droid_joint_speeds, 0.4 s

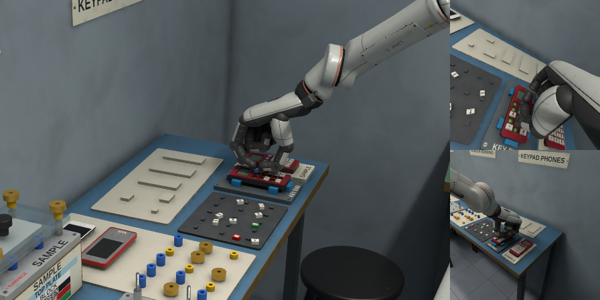R joints 19 8 119 42 26 -64, 622 -91 39, 5 10 -99, 100 0 5, 0, tips 25 53 154, 27 79 157, 9 63 91, -15 59 82, -31 59 74. Torso joints 425. Base. Camera 41 1292 705, 40 -83 -38, -89 -45 5

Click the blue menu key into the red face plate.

[-0.01, 0.00, 0.01, 0.00, -0.03, 0.04, 1.00, 0.000, 0.000, 0.000, 0.000, 0.000, 0.000, 0.000, 0.000, 0.000, 0.000, 0.000, 0.000, 0.000, 0.000, 0.000, 0.000, 0.000, 0.000, 0.000]
